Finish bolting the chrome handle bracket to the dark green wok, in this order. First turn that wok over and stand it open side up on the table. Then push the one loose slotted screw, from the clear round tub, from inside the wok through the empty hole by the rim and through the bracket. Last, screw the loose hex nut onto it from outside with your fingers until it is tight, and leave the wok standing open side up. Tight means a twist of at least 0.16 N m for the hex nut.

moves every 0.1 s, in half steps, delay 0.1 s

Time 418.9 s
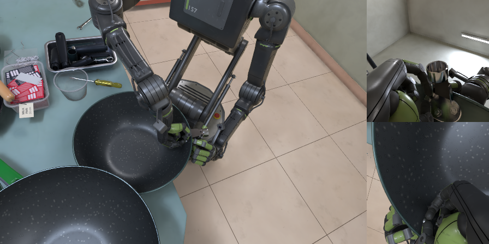C557 R530667338587549499452585477000t517536606i519554608m507544567r490542560l478540554e461614411 L529668336411454500466566567000t512462606i524445608m507456575r490459567l479459560e600682407

Lt496502499i504498499
Li503497499
Lt502503500i499496500
Lt507503500i494496500
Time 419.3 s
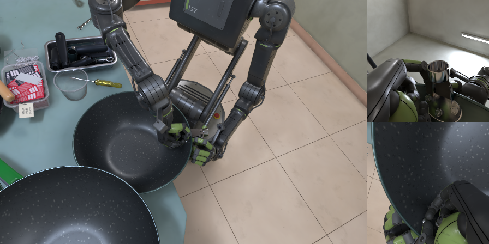C557 R530667338587549499452585477000t517536606i519554608m507544567r490542560l478540554e461614411 L528668336411454500466566567000t508463605i528443607m507456575r490459567l479459560e600682407

Lt509503500i491497500
Lt507501500i493499500
Lt504499500i497502500
Lt501497499i499505499
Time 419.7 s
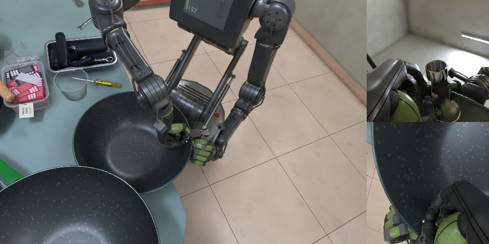C557 R530667338587549499452585477000t517537606i519553607m507544567r490542560l478540554e461614411 L528668336411454500466566567004t517466605i519439607m507456575r490459567l479459560e600682407

Lt500495499i500507499
Li501506499
Lt499496499
Lt498496499
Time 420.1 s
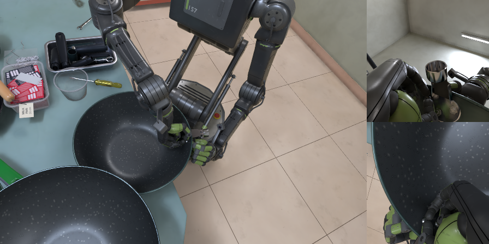C557 R530667338587549499452585477000t517537606i519553607m507544567r490542560l478540554e461614411 L528668336411454500466566567000t518464605i518443608m507456575r490459567l479459560e600682407

Li502505498
Lt498496498
R501498502 Lt497495498i503506497
Lt497495498
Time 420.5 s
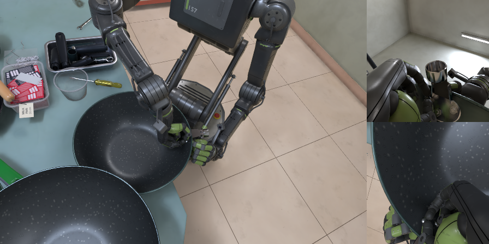C557 R530667338587549499452585477000t517537606i519554607m507544567r490542560l478540554e461614411 L529668336411454500466566567000t516463605i520443609m507456575r490459567l479459560e600682407

Lt498495498i502506497
Lt499495499
Lt498500500i502501499
Lt496502500i503498500
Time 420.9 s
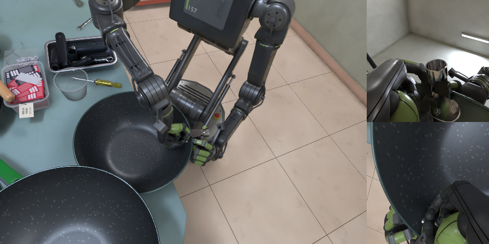C557 R530667338587549499452585477000t517537606i519553607m507544567r490542560l478540554e461614411 L528668336411454500466566567000t512462605i525445608m507456575r490459567l479459560e600682407

Lt496503500i503497500
Lt500503500i501496500
Lt505503499i497495500
Lt509503500i493495501
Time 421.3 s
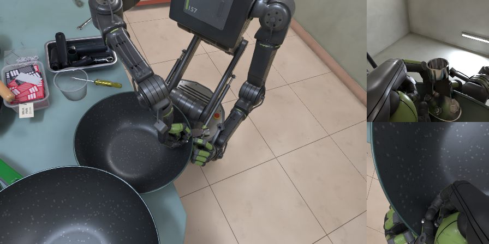C557 R530667338587549499452585477000t517537606i519553607m507544567r490542560l478540554e461614411 L528668336411454500466566567000t508464605i527444607m507456575r490459567l479459560e600682407

Lt508502500i492496501
Lt505500500i495500500
Lt503498499i499504499
Lt501495499i500507499
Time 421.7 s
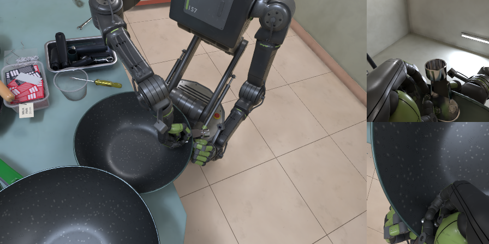C557 R530667338587549499452585477000t517537606i519553607m507544567r490542560l478540554e462614411 L529668336411454500466566567004t517466605i518439607m507456575r490459567l479459560e600682407

Li501507499
hold
Lt499497499
hold
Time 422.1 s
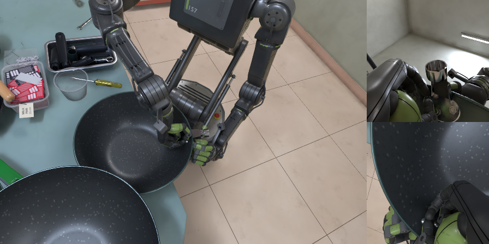C557 R530667338587549499452584477000t517537606i519553607m507544567r490542560l478540554e461614411 L529667336411454500466566567000t518464605i519442608m507456575r490459567l479459560e600682407

Lt499497499i501505498
Li502505498
Lt499496499
hold
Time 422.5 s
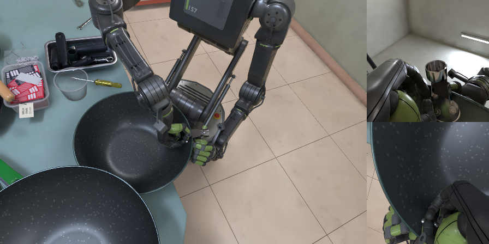C557 R530667338587549499452585477000t517537606i519553607m507544567r490542560l478540554e461614411 L529667336411454500466566567000t516463605i519442608m507456575r490459567l479459560e600682407

Lt499497499
Lt499501500i501501499
Lt499502500i502498499
Lt498503500i502496499
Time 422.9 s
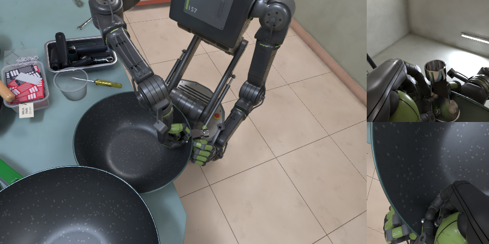C557 R530667338587549499452585477000t517537606i519553607m507544567r490542560l478540554e462614411 L528668336411454500466566567000t515463605i521443608m507456575r490459567l479459560e600682407

Lt499503500
Lt502502500i499498500
Lt504502500i496499500
Lt505501500i496499500
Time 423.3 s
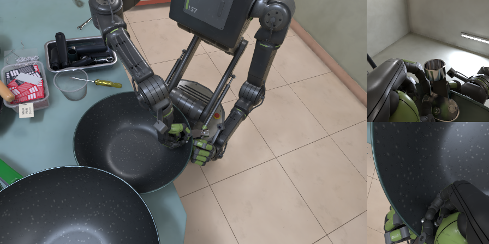C557 R530667338587549499452585477000t517537606i519554607m507544567r490542560l478540554e462614411 L528668336411454500466566567003t514466605i522439607m507456575r490459567l479459560e600682407

Lt503500500i497500500
Lt502498500i499503500
Lt501496499i500506499
Lt501495499i501507499
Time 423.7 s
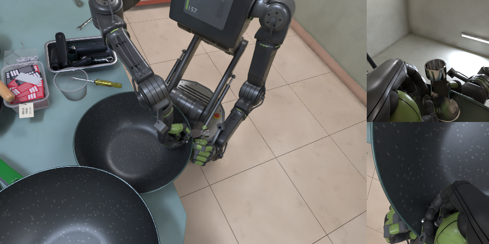C557 R530667338587549499452585477000t517537606i519554607m507544567r490542560l478540554e462614411 L528668336411454500466566567003t518466604i518439607m507456575r490459567l479459560e600682407

Lt499496500
Li501506498
Lt499497499
hold
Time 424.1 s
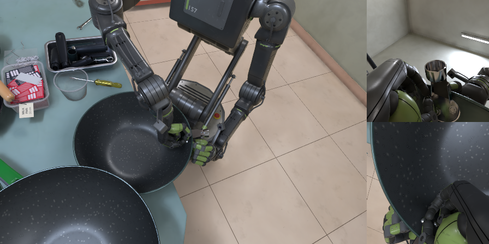C557 R530667338587549499452585477000t517537606i519554607m507544567r490542560l478540554e461614411 L529667336411454500466566567000t517464605i518442608m507456575r490459567l479459560e600682407

hold
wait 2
Lt499497498
hold
Lt499501500i501500499
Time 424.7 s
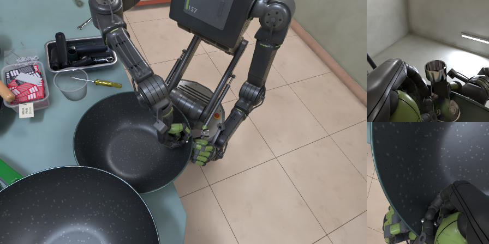C557 R530667338587549499452585477000t517537606i519554607m507544567r490542560l478540554e461614411 L529667336411454500466566567000t517464605i518442608m507456575r490459567l479459560e600682407

Lt500503499i502497499
Lt500503500
L501498504t501503500i500498500
Li499499500
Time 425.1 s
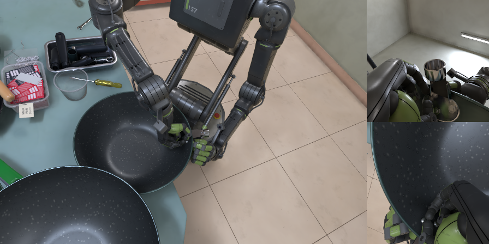C557 R530667338587549499452585477000t517537606i519554607m507544567r490542560l478540554e462614411 L528668336411454500466566567003t516465604i520439607m507456575r490459567l479459560e600682407

Lt502501500i498499500
L498498501i499500500
Lt502499500i500502500
Lt501497500i501505499
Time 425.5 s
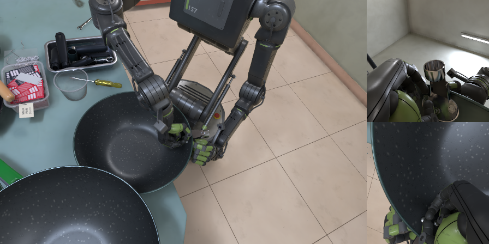C557 R530667338587549499452585477000t517537606i519553607m507544567r490542560l478540554e462614411 L529668336411454500466566567004t518466604i518438607m507456575r490459567l479459560e601682407

Lt501495500i501507499
Lt499495500i500507499
hold
hold
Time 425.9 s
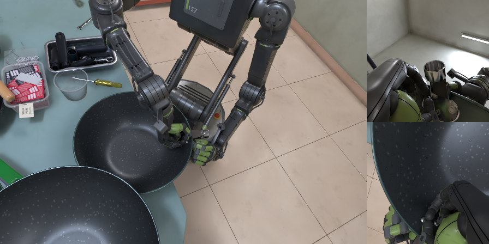C557 R530667338587549499452584477000t517537606i519553607m507544567r490542560l478540554e461614411 L529667336411454500466566567000t518463605i519442608m507456575r490459567l479459560e601682407

hold
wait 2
Li501506497
hold
hold
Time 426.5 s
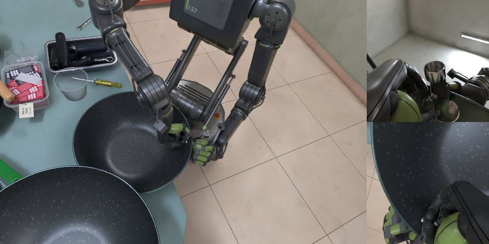C557 R530667338587549499452584477000t517537606i519553607m507544567r490542560l478540554e461614411 L529667336411454500466566567000t517463606i518442609m507456575r490459567l479459560e601682407

Lt500502500i501501499
Lt500503499i501498499
Lt500503499i501497499
L500498503
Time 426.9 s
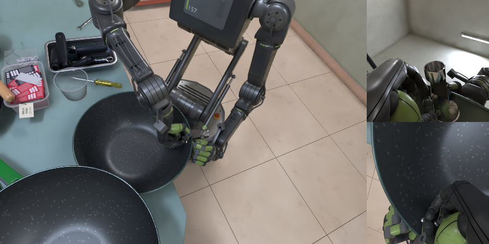C557 R530667338587549499452585477000t517537606i519553607m507544567r490542560l478540554e461614411 L529668336411454500466566567001t517464605i519441608m507456575r490459567l479459560e601682407

Li499498500
L501498502t501501500
hold
Lt501500500i500502500
